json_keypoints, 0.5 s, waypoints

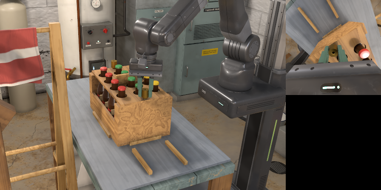R 556 107 204, 0 0 -100, 87 -49 0, 25. Base. Camera 1050 1099 741, -39 -81 -44, -90 43 3
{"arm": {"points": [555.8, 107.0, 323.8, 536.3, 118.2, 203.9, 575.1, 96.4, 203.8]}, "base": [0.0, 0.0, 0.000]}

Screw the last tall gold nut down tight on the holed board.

{"arm": {"points": [556.1, 107.8, 323.3, 556.8, 118.0, 203.3, 555.5, 98.0, 203.3]}}
